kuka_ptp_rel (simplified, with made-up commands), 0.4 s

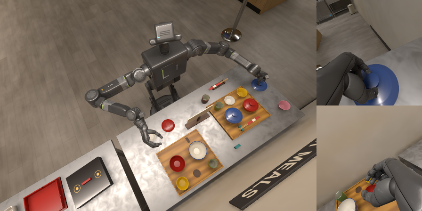R joints 50 92 -43 131 -132 43 -56, 462 -309 330, 58 64 -50, 74 -67 -1, 22, tips 15 29 124, 21 65 125, 4 65 125, -13 66 121, -28 68 110. L joints 1 62 5 80 24 -68 94, 406 697 44, 34 3 -94, 1 -100 -3, 20, tips 15 -22 124, 15 -71 125, 6 -44 70, -10 -40 63, -21 -39 57. Torso joints 352. Base. Camera 649 -327 1215, -40 12 -91, 48 87 -10

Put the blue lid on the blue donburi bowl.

R: PTP_REL {A1 0.04, A2 -0.06, A3 0.05, A4 -0.02, A5 0.08, A6 0.08, A7 -0.07}
R: GRIP(21.6)
L: PTP_REL {A1 0.30, A2 3.97, A3 1.60, A4 12.37, A5 3.84, A6 -10.38, A7 1.37}
L: GRIP(5.7)
L: SET_middle({middle_x 0.1, middle_y 0.0, middle_z -2.9})
L: SET_ring({ring_x 0.1, ring_y 0.2, ring_z -2.7})
L: SET_little({little_x -0.5, little_y -0.1, little_z -2.0})
